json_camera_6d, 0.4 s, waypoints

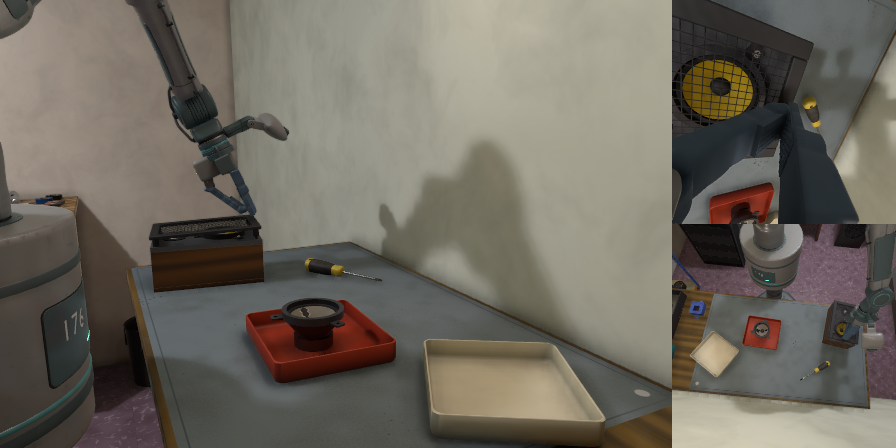R -195 -29 1176, 41 87 27, 87 -46 17, 0. Base. Camera 1140, -2 -98 -19
{"arm": {"position": [-0.195, -0.029, 1.176], "rotation": [-0.276, -0.170, 0.946, 0.871, -0.460, 0.172], "gripper": 0.000}, "base": [0.000, 0.000, 0.000]}

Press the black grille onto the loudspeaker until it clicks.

{"arm": {"position": [-0.191, -0.023, 1.178], "rotation": [-0.277, -0.172, 0.945, 0.869, -0.464, 0.170], "gripper": 0.000}, "base": [0.000, 0.000, 0.000]}
